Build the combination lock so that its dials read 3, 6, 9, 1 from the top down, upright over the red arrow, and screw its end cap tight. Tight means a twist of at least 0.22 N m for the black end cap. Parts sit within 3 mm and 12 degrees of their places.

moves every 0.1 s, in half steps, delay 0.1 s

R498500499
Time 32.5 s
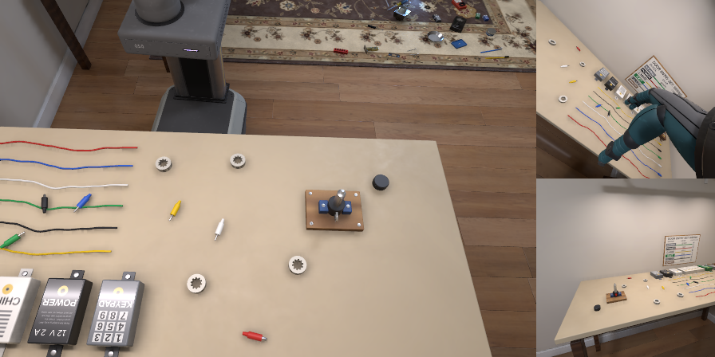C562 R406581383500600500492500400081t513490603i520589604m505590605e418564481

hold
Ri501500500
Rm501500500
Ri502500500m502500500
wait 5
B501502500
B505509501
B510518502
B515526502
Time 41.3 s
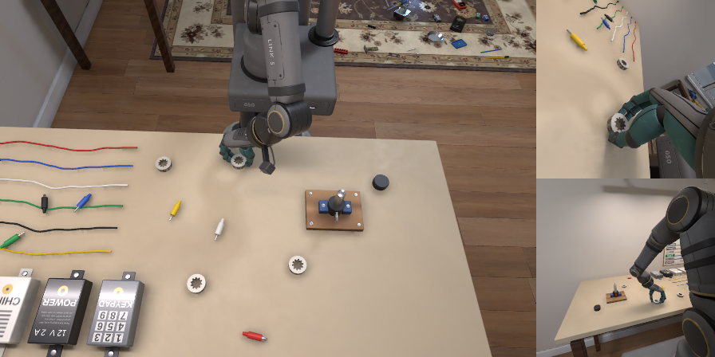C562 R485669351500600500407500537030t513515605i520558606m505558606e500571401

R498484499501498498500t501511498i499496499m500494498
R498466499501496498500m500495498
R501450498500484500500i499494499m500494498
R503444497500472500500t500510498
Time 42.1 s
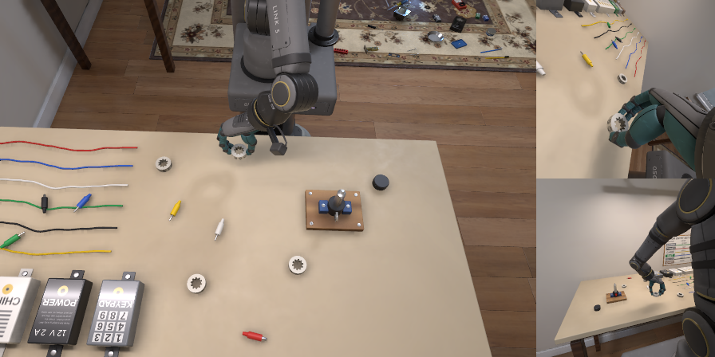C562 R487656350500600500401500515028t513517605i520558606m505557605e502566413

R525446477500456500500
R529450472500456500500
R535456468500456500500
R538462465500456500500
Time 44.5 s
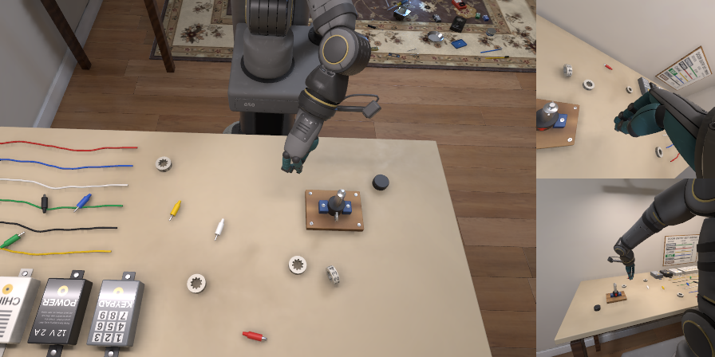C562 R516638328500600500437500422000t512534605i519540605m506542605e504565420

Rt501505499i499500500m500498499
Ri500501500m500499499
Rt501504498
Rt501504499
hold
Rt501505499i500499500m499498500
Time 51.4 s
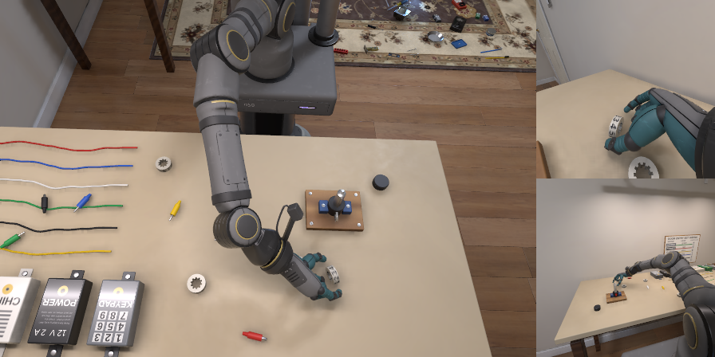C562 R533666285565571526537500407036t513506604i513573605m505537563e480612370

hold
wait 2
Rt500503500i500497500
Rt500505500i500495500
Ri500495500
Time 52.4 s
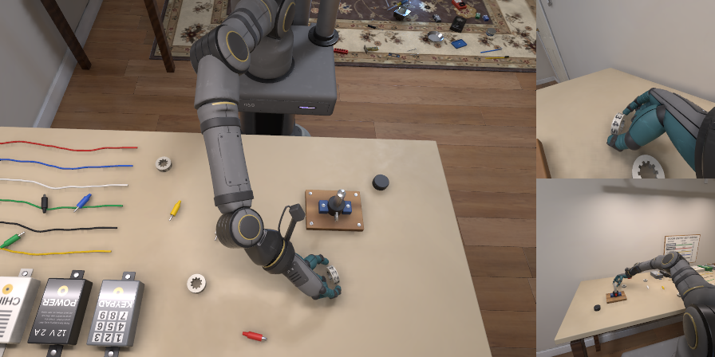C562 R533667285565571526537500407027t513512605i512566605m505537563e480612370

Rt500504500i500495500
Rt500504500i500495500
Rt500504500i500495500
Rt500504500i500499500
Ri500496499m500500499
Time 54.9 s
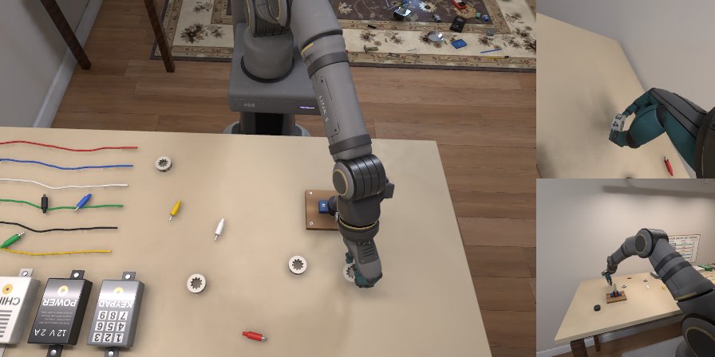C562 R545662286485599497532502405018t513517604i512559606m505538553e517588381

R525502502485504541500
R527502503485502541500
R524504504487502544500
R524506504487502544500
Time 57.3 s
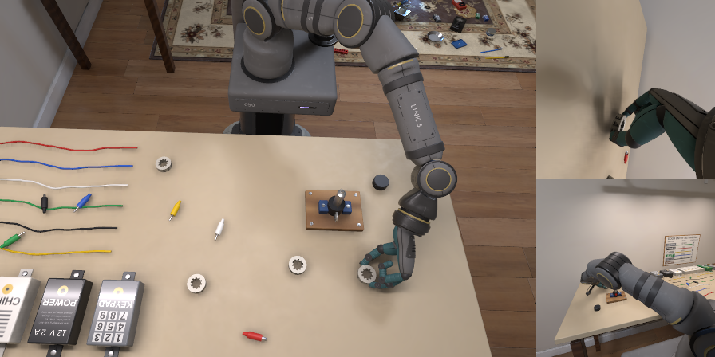C562 R553669286432570480528500404018t513517604i512559606m505538553e545605387

R498504499
hold
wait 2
Rt499506499i501493499
Rt501500500i500499500
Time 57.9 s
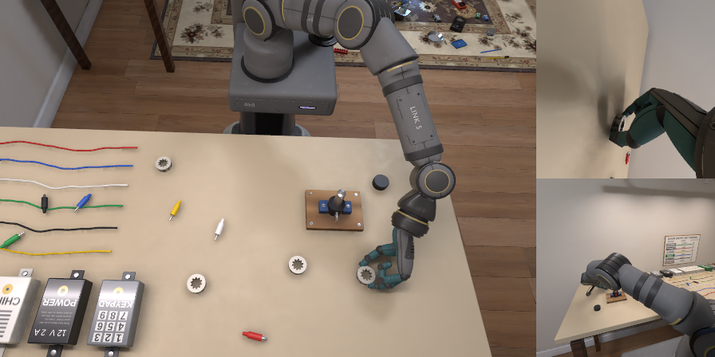C562 R553670286432570480528500404018t513517604i512559606m505538553e545606387

Rt500499500i500501500
Rt500499500i500502500
Rt500498500i500502500
Rt500497500i500503500
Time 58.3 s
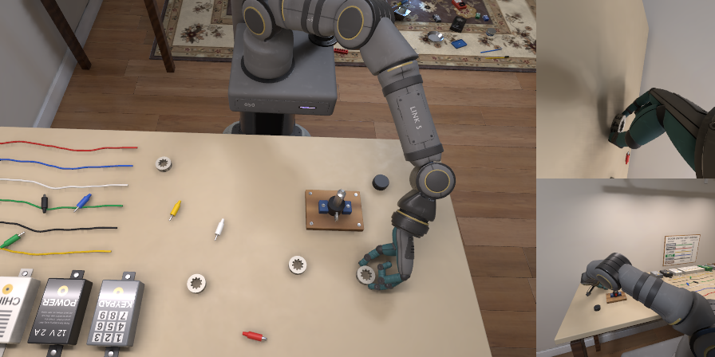C562 R553670286432570480528500404022t513515605i512562606m505538553e545606387

Rt500492500i500508500m500499503
Rt500490500i501511500m500500505
Rt500493500m500500505
Rm500500505
Rm500500504
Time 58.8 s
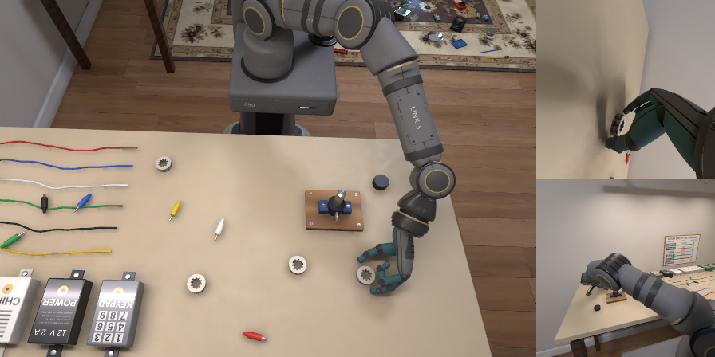C562 R553670286432570480528500404036t513506605i513572606m505537557e545606387

Rm500499504
hold
hold
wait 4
R500492500501500496500
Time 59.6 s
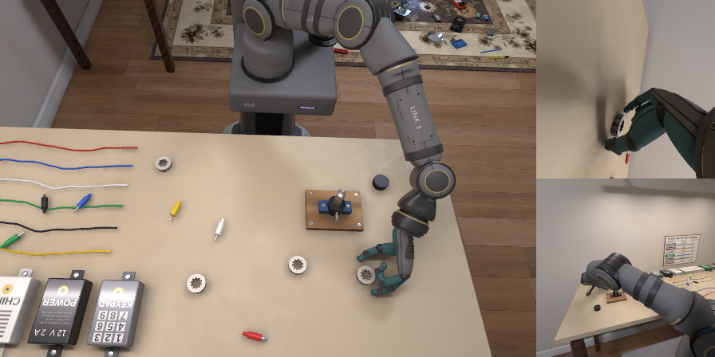C562 R553670286432570480528500404036t513506605i513573606m505536562e545606387

R503480503503500491500
R505466504504502482500
R505456504504506476500
R502456501502514471500
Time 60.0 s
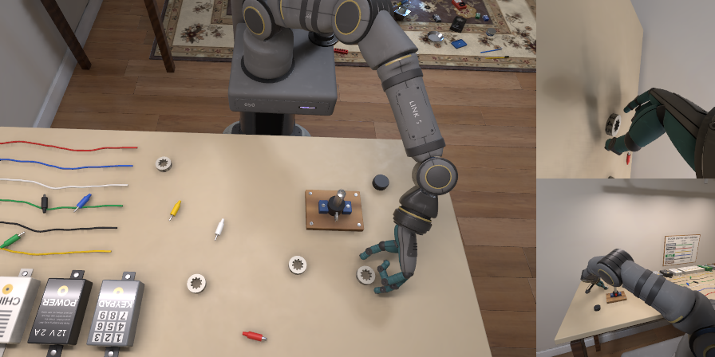C562 R554665287438577482527499404036t513506605i513573606m505536562e543601387

R498466499500522470500
R495476496497530471500
R495482496497532471500
R492484497497532471500
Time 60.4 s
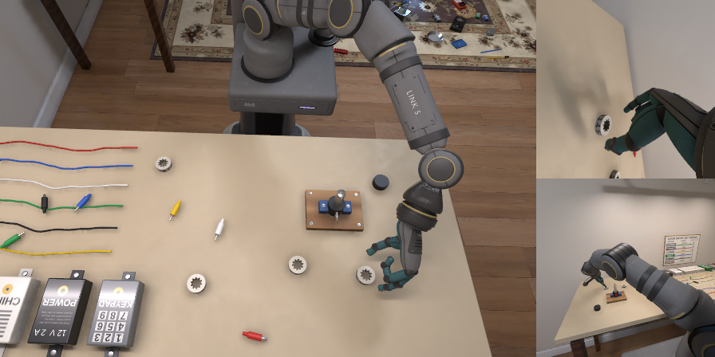C562 R555660287451587490510495401036t513506605i513573606m505536562e540599386

R492484497497532471500
R491484497497532471500
R491484497497532471500
R491484497497532471500
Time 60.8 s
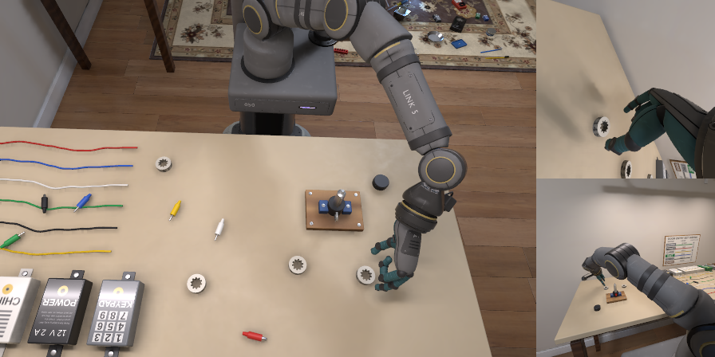C562 R554658286466594497489493401036t513506605i513573606m505536562e538599384

R490484499497534471500
R490484499496532471500
R490486499496532471500
R490486499497532473500
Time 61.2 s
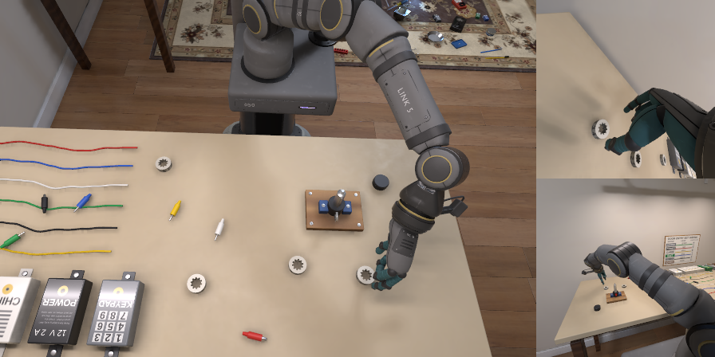C562 R553655286484599500468495405036t513506605i513573606m505536562e536598384

R490486499499530474500
R494488500497524478500
R494490500497518484500
R496494501500512489500
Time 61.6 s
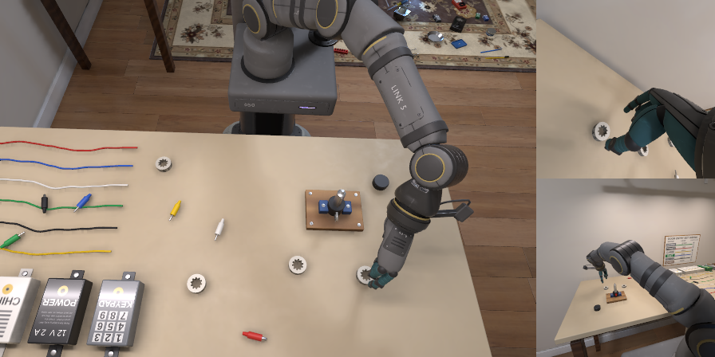C562 R553654286498600500453499412036t513506605i513573606m505536562e534597383

hold
hold
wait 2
Rt500498500i501502500m500500504
Rt500494500i503508500m499504519
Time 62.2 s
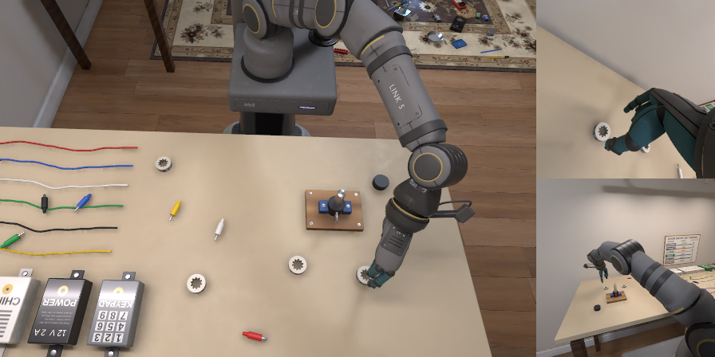C562 R552653286500600500451500413036t513506605i513573606m505536562e534597383

Rt500488500i505512500m499524538
Rt500486499i505512499m500544538
Rt500489498i505509498m501546524
Rm501535508
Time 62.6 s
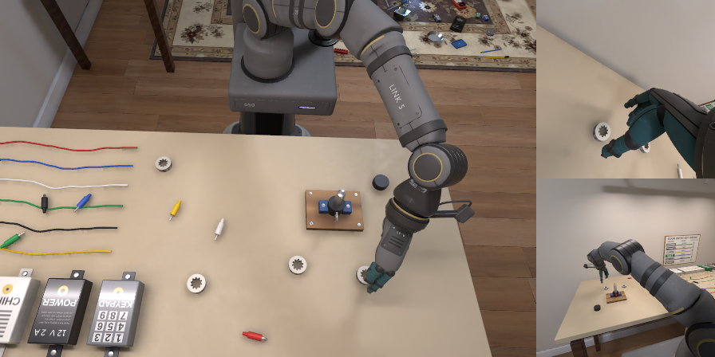C562 R552653286500600500451500413069t512493604i518586605m504564603e534597383

Rm501518500
hold
hold
Rm500501500
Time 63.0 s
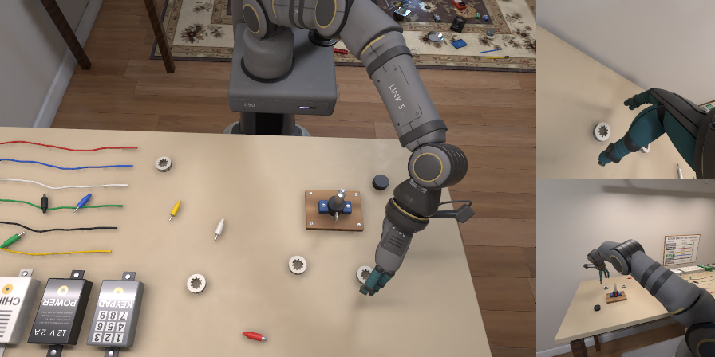C562 R552653286500600500451500413081t512489603i520586605m506590605e534597383

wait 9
Ri500503499
hold
hold
hold
hold
hold
hold
R494518498t500504501i500499500m500498500
R492536497t500510501i500493500m500493500
R491548497i500488500m500488500
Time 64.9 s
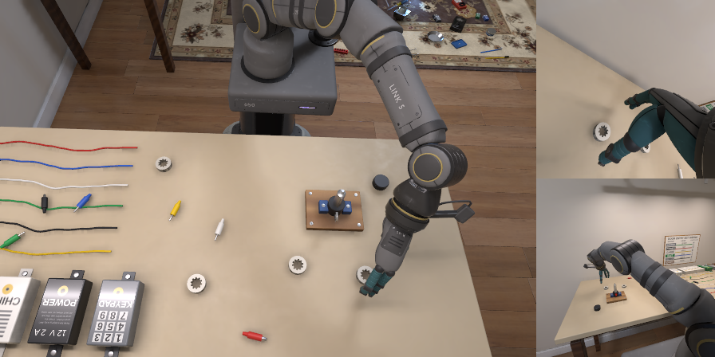C562 R552655286500600500451500413081t512491603i520586605m505589605e534598382

R492544497498498499500t500508501m500488500
R494530498t500506500i500497499m500495500
R496514499i500499500
R496502499500500500500t500508500i500497500m500498500
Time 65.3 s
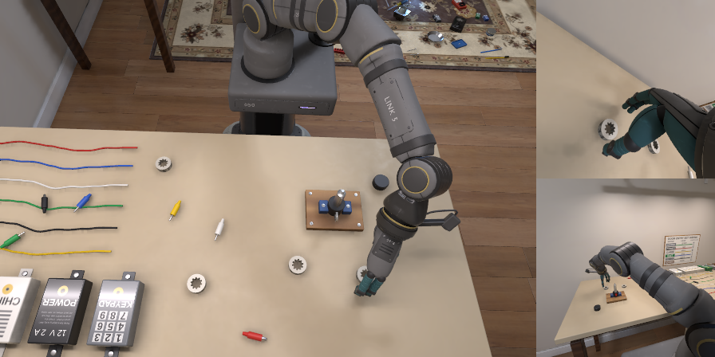C562 R551662286500600500451500413064t512500604i520576605m505578605e535599382

Rt500501500i500499500
hold
R497502501t500503500i500496500m500498500
R499514502t500506500i500494500m500495500
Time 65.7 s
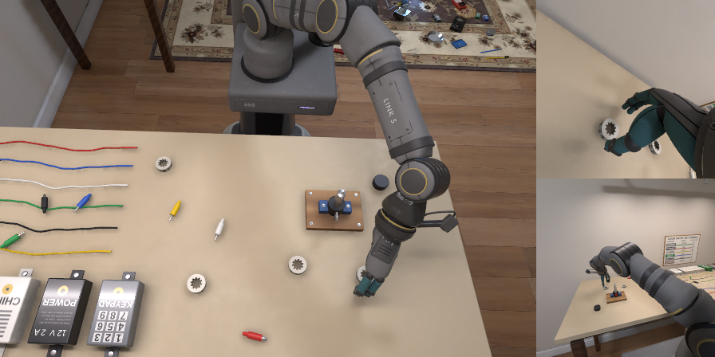C562 R551662285500600500451500413058t512504604i520574605m505576605e535599382

R501526503m500495500
R499534502t500505500i500494500m500495500
R499532502t500505500i500495500m500495500
R497522501i500495500m500495500
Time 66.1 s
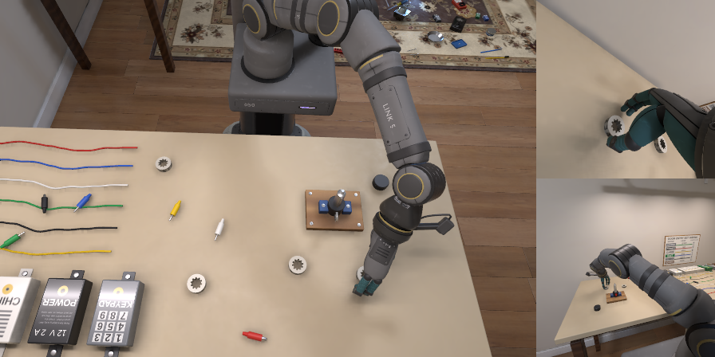C562 R551668286500600500451500413045t513511604i520567605m505570605e536600382

Rt500504500i500495500m500495500
Rt500504500i500495500m500495500
R498498499t500504500i500496500m500495500
Rt500504500i500496500m500495500
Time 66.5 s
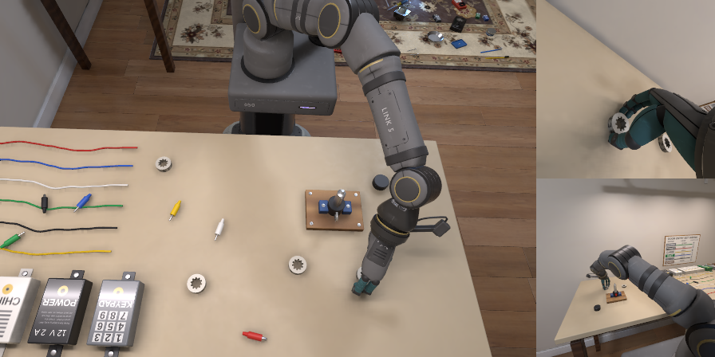C562 R551669286500600500451500413035t513515604i520561605m505564605e536601381

Rt500504500i500496500m500495500
Rt500499500i500496500m500495500
Ri500501500m500495500
Rt500501500i500499500m500499500
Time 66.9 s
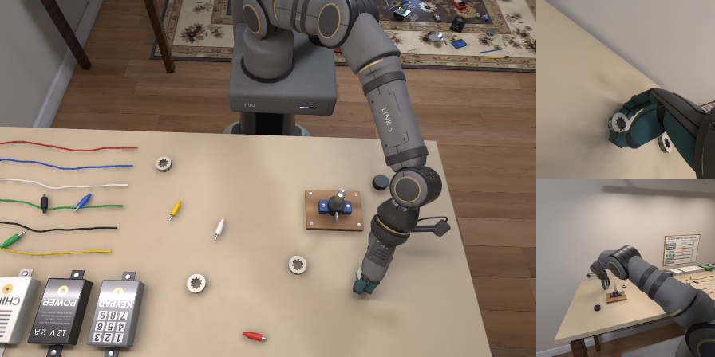C562 R551669286500600500451500413031t512516605i520559605m505559605e536601381

Rt501508499i500498500
Rt501513498i499495499m500498499
R498496499t501508499i500497499m500498499
R498484499500498500500t500508499i499496499m500497499
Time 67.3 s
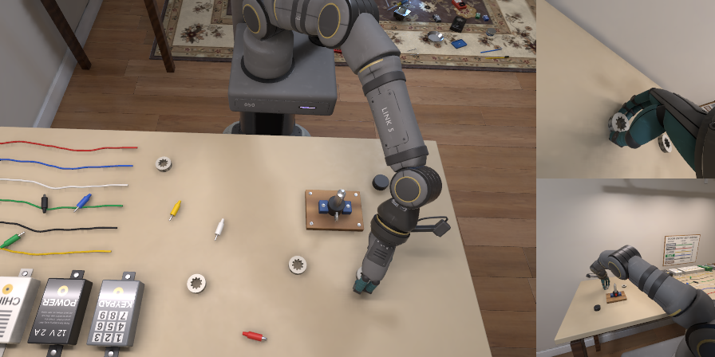C562 R551669286500600500451500413029t513518604i520559605m505559605e536601381

R497468501500496500500m500496499
R497462501500484500500t500509498i499495499m500495498
R497464501500472500500i500494499
R497468503500462500500t501510498
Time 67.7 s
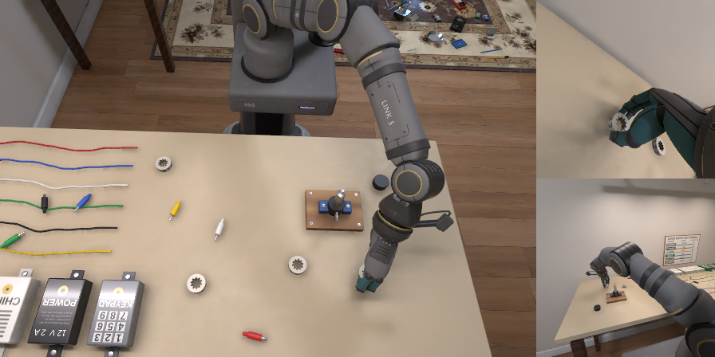C562 R551664286500600500459500409028t512518604i520559605m505559605e534597383

R497468503500456500500
R496466505500456500500
R496466505500456500500t501511498i499495499
R495468507501456498500m500495499
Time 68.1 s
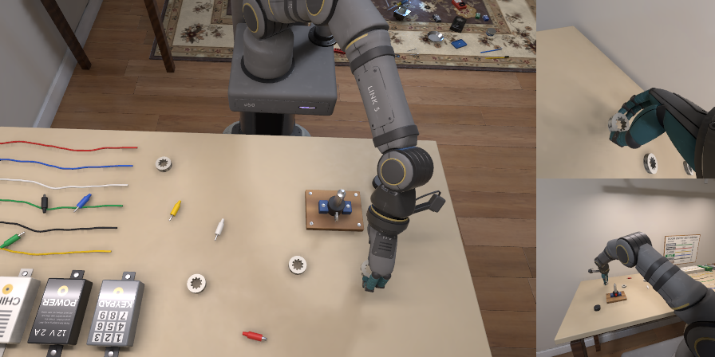C562 R551658287499600500485500401028t512518604i521558605m505559605e528590385

R495468509501456498500
R495468509501456498500i499494499
R494468511500456500500t501513497m500494498
R493470513500456500500
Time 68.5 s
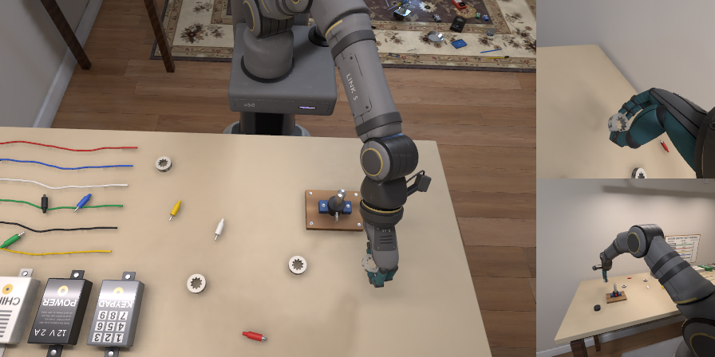C562 R550653288500600500513500401028t512518604i520558605m506559605e519584385

R493470514500454500500
R492472516500454500500
R492474516501456498500
R491474518503456499500
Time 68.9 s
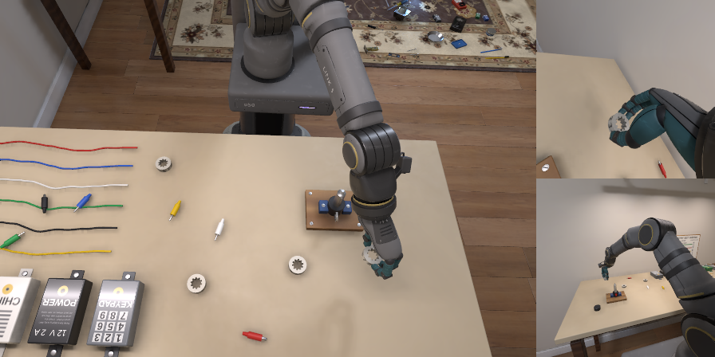C562 R549648291500600499540499408028t512518604i520558605m506559605e510582386

R489476519503456499500
R488478521500454500500
R488480523500456500500
R489482526500456500500
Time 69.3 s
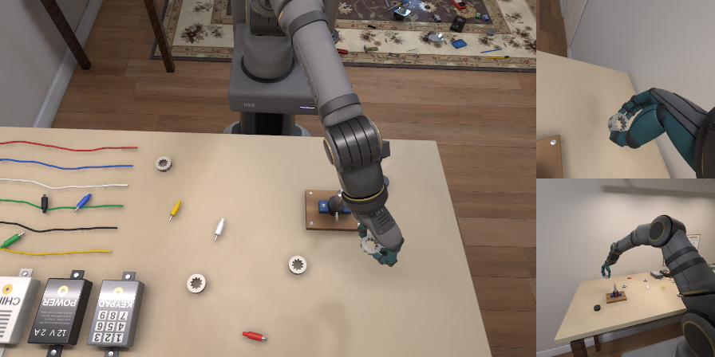C562 R548644295500600499564500423028t512518604i520558605m506559605e502581386

R489482526501456498500
R489484526501454498500
R489486526503454499500
R488488528502456501500
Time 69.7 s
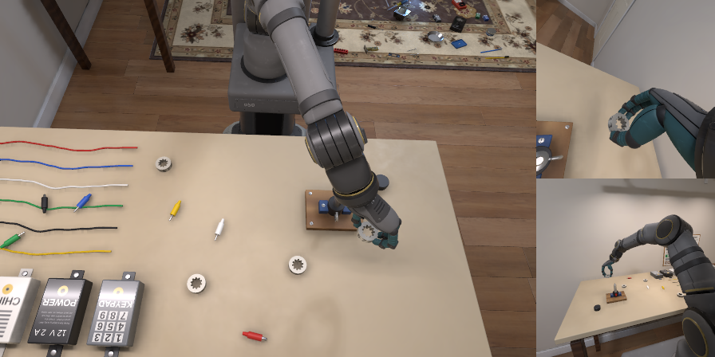C562 R546641300500600500583500444028t513518604i520558605m506559605e497582385

R488490528500456500500
R488490528500456500500
R488492528500456500500
R487494529502456501500
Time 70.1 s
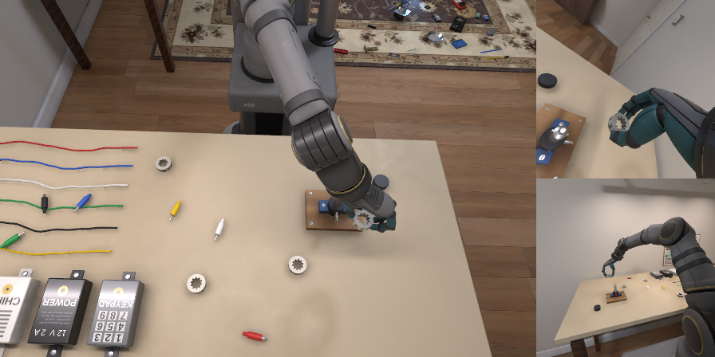C562 R544639304500600499594500466028t512518604i520558605m506559605e494583384

R486496529500456500500
R487496529501456498500
R487496529501456498500
R487496529502456501500
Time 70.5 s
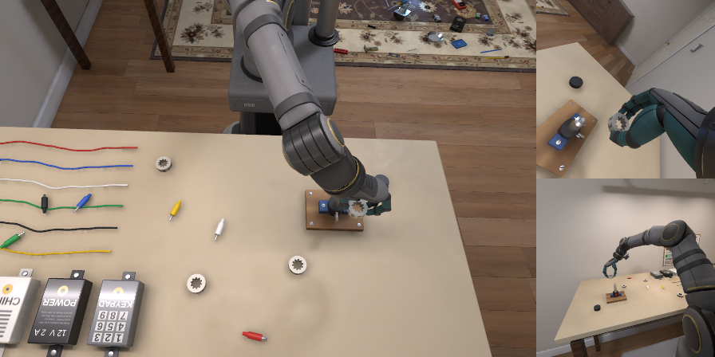C562 R542639310500600499600500496028t513518604i520558605m506559605e491585382

R487498529502456501500
R487500529502456501500t502512498i499493498m499494498
R487500529500456500500
R488498528500458500500
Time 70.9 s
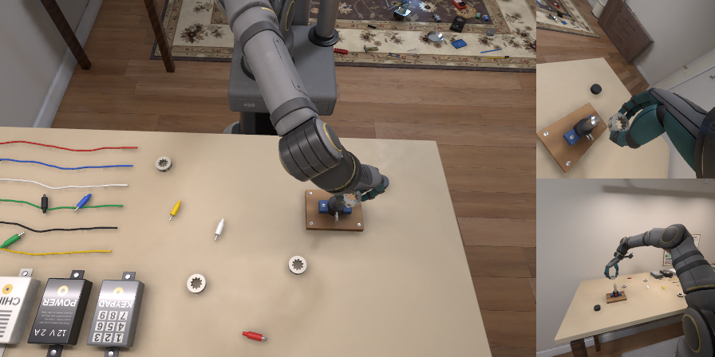C562 R540639315500600500598500520028t513518604i520558605m505559605e490587381

R489498526500462500500
R491500520502470501500
R495500515502478501500
hold
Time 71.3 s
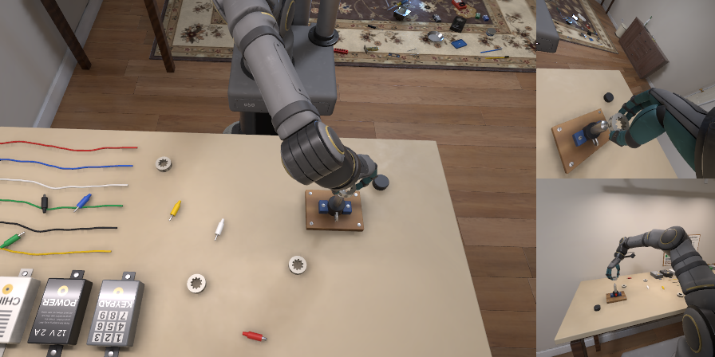C562 R538639319500600500591500542028t513518605i520558605m505558605e490589379

R499498504500494500500
R497498501
hold
hold
R499510502
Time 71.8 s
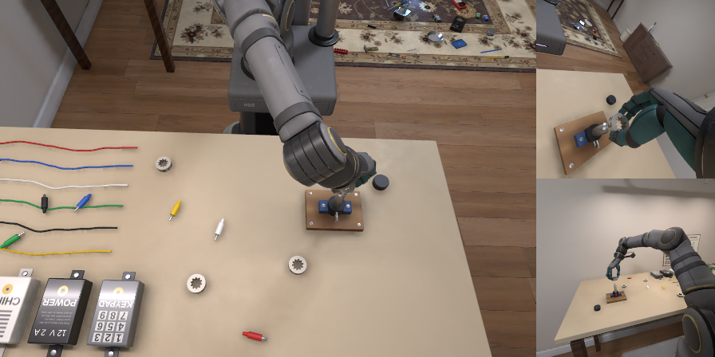C562 R538639320500600500589500545028t513518605i520558605m505558605e491589379

R501522503499498502500
R501532504
R502532505501498503500t500513498
R501528503
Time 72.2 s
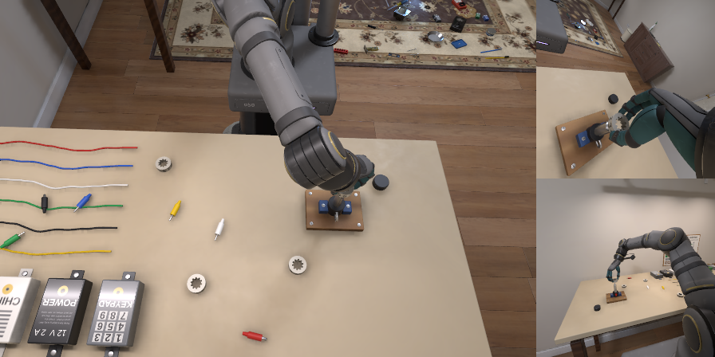C562 R538642320499600500589501546028t513518605i520558605m505558605e490590379

R500524500
R498522499
R497520501
R499526502
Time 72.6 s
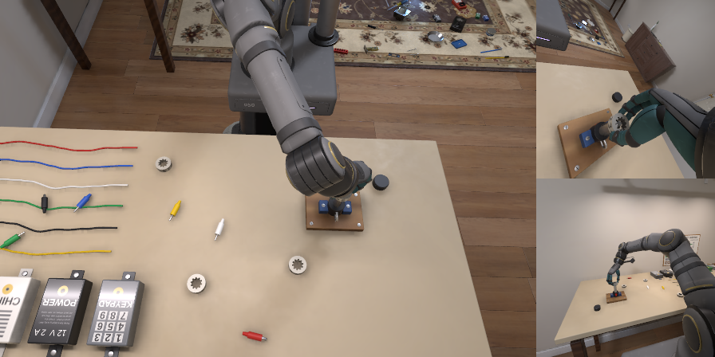C562 R539647321499600501589501546028t513518605i520558605m505559605e490591378

R498532499
R498538499
R498540499
R498538499
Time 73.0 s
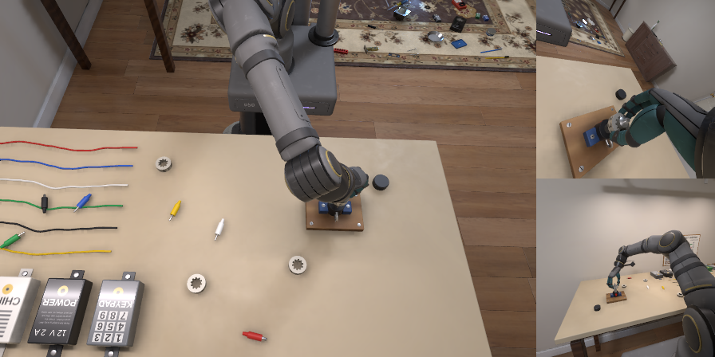C562 R539653321499600501589501546028t513518605i520558605m505559605e489592377

R500530500
R500518500
hold
hold
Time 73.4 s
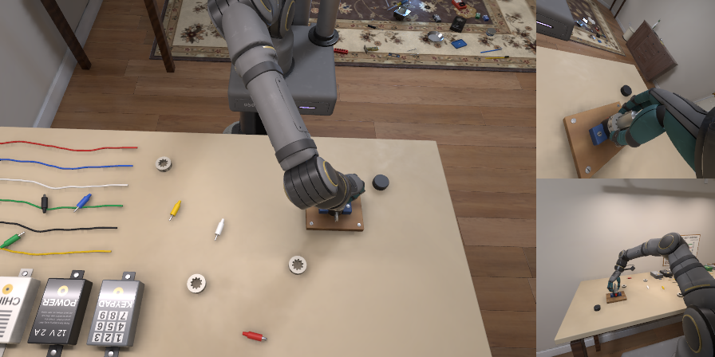C562 R539658321499600500589501546028t513518605i520558605m505559605e489594376

R498502499500498500500t500510498i499495499m500496499
Rt500503500i500498500m500499500
Rt500499500i500501500m500501500
Rt500498500i500501500m500501500
